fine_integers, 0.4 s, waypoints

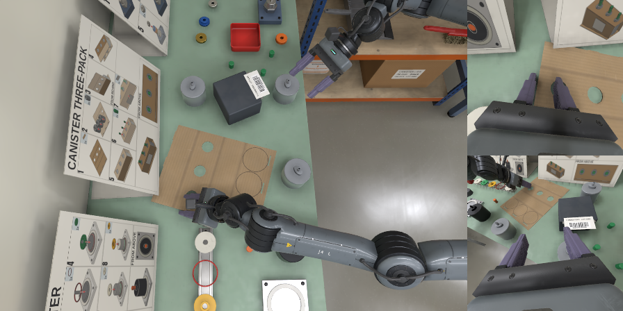R 564 -149 164, 62 52 -59, 64 -77 0, 71. L 842 200 18, 69 -10 -72, -14 -99 0, 37. Base. Camera 716 353 954, 1 -32 -95, -99 -12 3
56404,-14923,16445,-23990,-8741,-12247,7144,84197,19973,1841,28567,-2030,11637,3670,0,0,0

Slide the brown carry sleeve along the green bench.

56392,-14971,16429,-24043,-8763,-12194,7144,84201,19968,1741,28610,-1848,11507,0,21,-13,-2
